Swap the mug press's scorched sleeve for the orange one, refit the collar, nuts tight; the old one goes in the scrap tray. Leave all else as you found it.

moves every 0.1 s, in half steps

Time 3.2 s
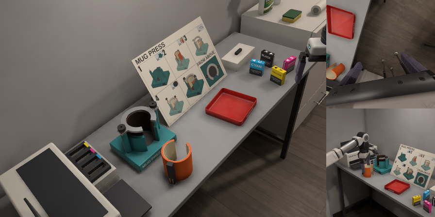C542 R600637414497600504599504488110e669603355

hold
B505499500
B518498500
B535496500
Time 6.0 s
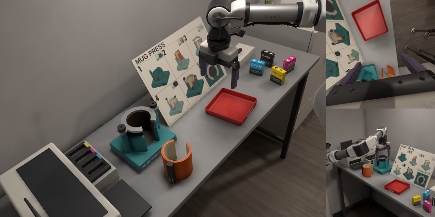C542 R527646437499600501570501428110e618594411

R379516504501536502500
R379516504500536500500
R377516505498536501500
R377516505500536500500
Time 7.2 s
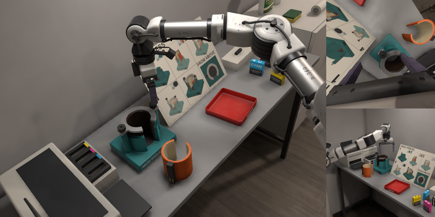C542 R474654438500600500521500402110e561598414

hold
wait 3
R500522496500502500460
R497544492500504500460
R499558491500506500460
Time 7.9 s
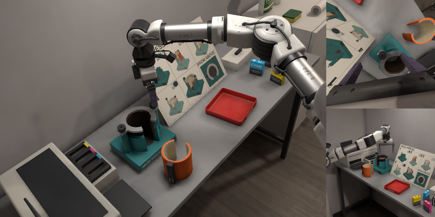C542 R474658437500600500520500402110e562600415

R498554494
R500546496500502500460
R500538500500502500460
R500522500500500500461
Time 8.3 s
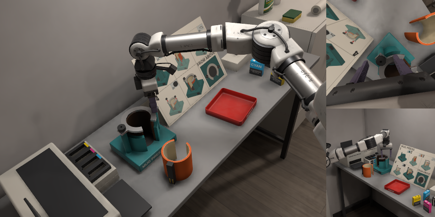C542 R473667436500600500518500402063e562604416

R500508500500500500500
hold
R500500500500500500462
hold
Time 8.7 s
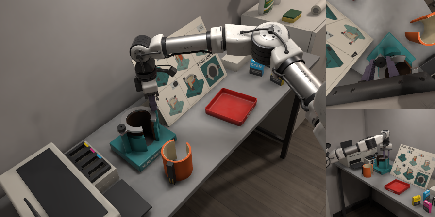C542 R473668436500600500518500402027e562604416

hold
hold
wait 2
R501500502500452500500
R501500502500404500500
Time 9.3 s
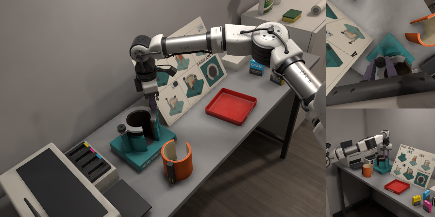C542 R473668436500600500528500404026e562604416

R500500500500378500500
R500500500499376498500
R500500500499376498500
R500500500499376498500
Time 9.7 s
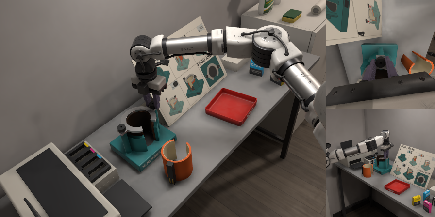C542 R473668436500600500591500458026e563607417

R501500502499376498500
R500500500499376498500
R500500500499376498500
R500500500499376498500
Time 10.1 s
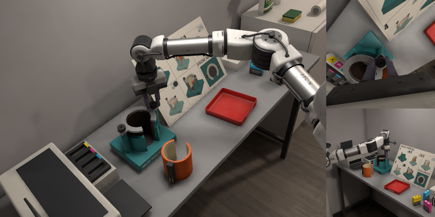C542 R473668436499600500591501542026e563610418

R500500500501376497500
R500500500501376497500
R500500500501376497500
R500500500499376498500
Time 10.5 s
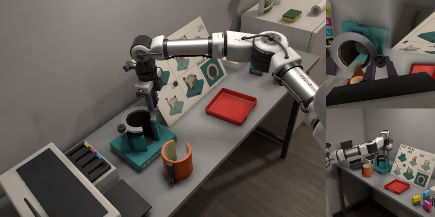C542 R473668436500600500527500596026e563612418

R500500500499376498500
R500500500499376498500
R500500500499376498500
R500500500499376498500
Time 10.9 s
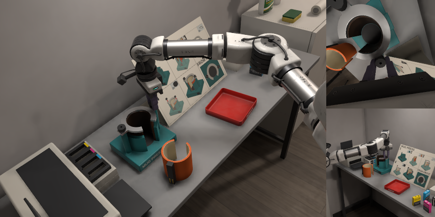C542 R474668436500600500445500583026e563613418

R500500500499376498500
R500500500499376498500
R500500500499376498500
R500500500499376498500
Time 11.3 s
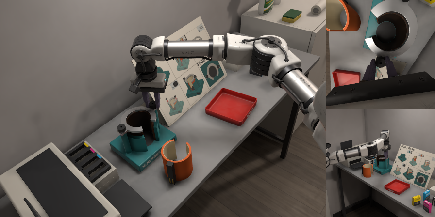C542 R473668436499600500401499512026e563615419

R500500500498374497500
R500500500500374496500
R500500500501376497500
R500500500501384497510
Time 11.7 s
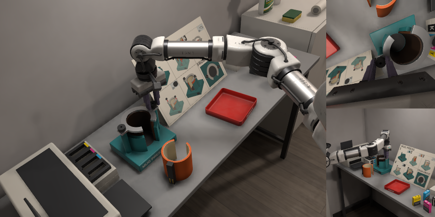C542 R473668436499600500427499432026e563616419

R500500500501424497509
R500500500502468499500
hold
hold
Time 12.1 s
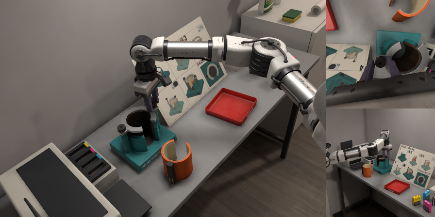C542 R473668436500600500454500411035e563616419

hold
hold
hold
R500500500500548500500
R500500500500598500500e497502499
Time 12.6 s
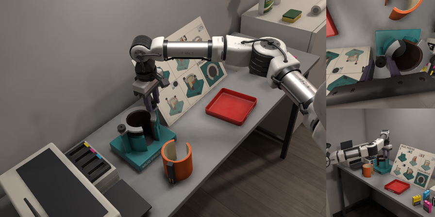C542 R473668436500600500436500423035e562616419

R500500500500624500500
R500502500501624502500
R500500500501624502500
R500500500501626502500
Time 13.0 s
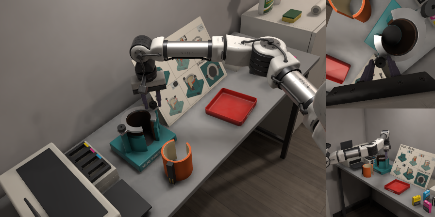C542 R473668436500600500400500499035e562616419

R500500500500626500500
R500500500500626500500
R500500500501624502500
R500500500501624502500
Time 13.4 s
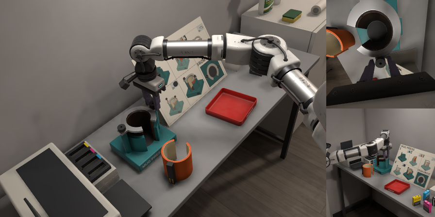C542 R473668436500600500435500576035e562614418

R500500500501624502500
R500500500500626500500
R500500500502626499500
R500500500502626499500
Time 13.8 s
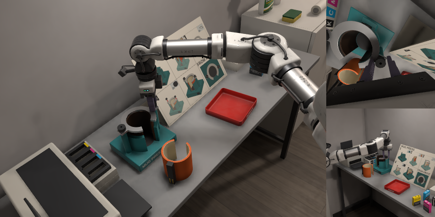C542 R473668436500600500516500599035e562612418

R500500500501624502500e498498501
R500498500501624502500
R501500502501626502500
R500500500502626499500
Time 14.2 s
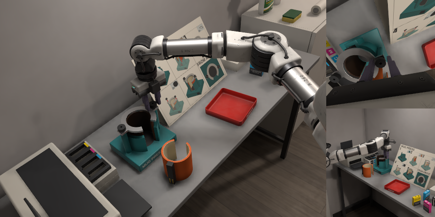C542 R473668436500600500586500551035e562611418

R500500500500626500500
R500500500501624502500
R501500502501624502500
R500500500500624500500
